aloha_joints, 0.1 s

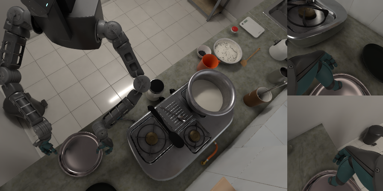R joints 65 15 -82 63 -138 66 -19, 709 -56 99, 53 52 -67, 8 -82 -57, 49, tips 15 15 124, 24 78 125, 6 79 125, -10 40 66. L joints 66 42 -88 82 -134 63 -11, 671 252 93, 62 -41 -67, 8 -82 57, 48, tips 15 -15 124, 24 -79 125, 6 -78 125, -10 -40 66. Torso joints 465. Base. Camera 664 414 1256, -34 5 -94, -11 99 9
[1.156, 0.735, -1.540, 1.437, -2.345, 1.100, -0.188, 0.50, 0.015, -0.015, 0.124, 0.024, -0.079, 0.125, 0.006, -0.078, 0.125, -0.010, -0.040, 0.066, 1.131, 0.268, -1.433, 1.099, -2.413, 1.146, -0.328, 0.51, 0.015, 0.015, 0.124, 0.024, 0.078, 0.125, 0.006, 0.079, 0.125, -0.010, 0.040, 0.066, 0.465, 0.000, 0.000, 0.000]

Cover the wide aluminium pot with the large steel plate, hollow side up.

[1.125, 0.711, -1.551, 1.396, -2.371, 1.064, -0.174, 0.43, 0.015, -0.019, 0.124, 0.024, -0.074, 0.125, 0.006, -0.073, 0.125, -0.010, -0.040, 0.067, 1.102, 0.237, -1.449, 1.040, -2.433, 1.098, -0.321, 0.43, 0.015, 0.019, 0.124, 0.024, 0.073, 0.125, 0.006, 0.074, 0.125, -0.010, 0.040, 0.066, 0.465, 0.000, 0.000, 0.000]
